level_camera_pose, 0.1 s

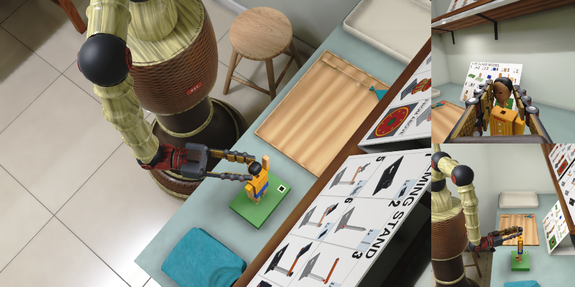R -67 1269 493, 98 3 -18, -18 -1 -98, 38. Base. Camera 1541, -11 91 41, 99 12 0
R483817373598503482482499402038 B500500500

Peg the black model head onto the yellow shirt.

R483819374598503482482499402028
